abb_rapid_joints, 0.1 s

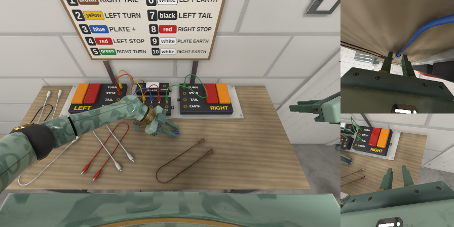R joints 29 103 -52 126 85 -29 17, 386 -403 211, 56 25 -79, 42 -91 1, 26. L joints 47 24 -77 74 121 -56 114, 396 -17 15, -17 -77 -61, 98 -22 0, 26. Torso joints 431. Base. Head 0 57. Camera 106 0 605, 54 0 -84, 0 -100 0
T_ROB_R: MoveAbsJ [29.1,103.4,-52.4,126.0,84.8,-28.8,16.6], vmax, fine, tool0;
T_ROB_R: g_MoveTo 25.6;
T_ROB_L: MoveAbsJ [46.6,23.6,-77.3,73.9,121.0,-56.2,114.1], vmax, fine, tool0;
T_ROB_L: g_MoveTo 26.0;
Set_torso [431.4];
Set_base [0.0,0.0,0.0];
Set_head [0.1,57.3];

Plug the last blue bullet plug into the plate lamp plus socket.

T_ROB_R: MoveAbsJ [29.1,103.3,-52.3,125.9,85.1,-28.9,16.5], vmax, fine, tool0;
T_ROB_L: MoveAbsJ [46.8,23.4,-77.7,73.8,120.4,-56.0,114.6], vmax, fine, tool0;
T_ROB_L: g_MoveTo 3.8;
Set_base [0.1,-0.1,0.0];
